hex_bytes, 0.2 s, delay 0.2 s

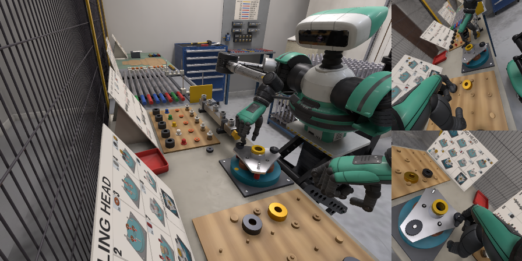R 198 395 651, 0 100 0, -82 -1 -57, 23, tips 15 17 124, 16 67 124, 6 43 74, -10 40 66, -21 39 60. L 305 336 316, 0 100 0, 75 0 -66, 23, tips 16 -20 106, 17 -73 107, 6 -44 74, -10 -40 67, -22 -39 60. Base. Camera 480, 1 48 88, 100 -1 0

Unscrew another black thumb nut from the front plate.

7E287F807800800800B398008008007FD82E801800800800800800800800800800800800800800800800C13800800800800800800800800800800800800800800800800800800
